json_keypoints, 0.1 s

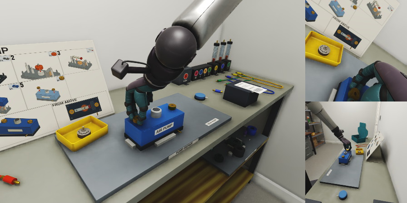R 483 289 97, -1 2 -100, 99 12 -1, 19, tips 15 29 124, 24 62 125, 7 64 126, -10 41 60, -21 40 55. Camera 72 455 369, 80 -41 -45, -43 -90 5
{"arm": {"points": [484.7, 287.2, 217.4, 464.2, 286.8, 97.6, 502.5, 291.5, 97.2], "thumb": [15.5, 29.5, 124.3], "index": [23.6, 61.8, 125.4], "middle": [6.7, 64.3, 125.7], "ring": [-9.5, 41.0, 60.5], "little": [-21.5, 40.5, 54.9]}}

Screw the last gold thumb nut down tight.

{"arm": {"points": [484.0, 286.9, 217.5, 473.8, 293.1, 97.6, 493.9, 281.3, 97.5], "thumb": [15.3, 33.2, 123.7], "index": [23.9, 60.1, 124.9], "middle": [6.5, 61.3, 124.8], "ring": [-9.6, 41.1, 60.2], "little": [-21.2, 40.5, 54.9]}}
